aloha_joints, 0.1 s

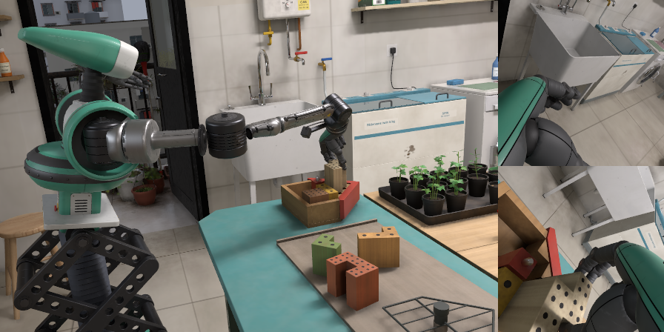R joints 100 33 -82 41 117 -69 -87, 719 -243 924, 33 -4 -94, 12 99 1, 54, tips 15 12 124, 24 81 125, 6 81 125, -10 42 56, -22 42 51. L joints 5 50 84 131 78 -102 79, 323 485 1175, 76 -47 -45, -50 -87 7, 96, tips 15 12 123, 21 -106 124, 4 -106 125, -13 -107 122, -28 -104 102. Torso joints 186. Base. Camera -53 -1352 1324, 38 88 -28, 90 -42 -8
[0.080, 0.874, 1.466, 2.278, 1.358, -1.787, 1.381, 1.00, 0.015, 0.012, 0.123, 0.021, -0.106, 0.124, 0.004, -0.106, 0.125, -0.013, -0.107, 0.122, -0.028, -0.104, 0.102, 1.738, 0.579, -1.427, 0.720, 2.048, -1.198, -1.524, 0.56, 0.015, 0.012, 0.124, 0.024, 0.081, 0.125, 0.006, 0.081, 0.125, -0.010, 0.042, 0.056, -0.022, 0.042, 0.051, 0.186, 0.000, 0.000, 0.000]

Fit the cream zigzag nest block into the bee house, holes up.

[0.080, 0.874, 1.466, 2.278, 1.358, -1.788, 1.381, 1.00, 0.015, 0.012, 0.123, 0.021, -0.106, 0.124, 0.004, -0.106, 0.125, -0.013, -0.107, 0.122, -0.028, -0.104, 0.102, 1.735, 0.583, -1.428, 0.728, 2.047, -1.194, -1.520, 0.41, 0.016, 0.031, 0.121, 0.023, 0.071, 0.124, 0.006, 0.071, 0.123, -0.011, 0.042, 0.056, -0.021, 0.042, 0.051, 0.186, 0.000, 0.000, 0.000]
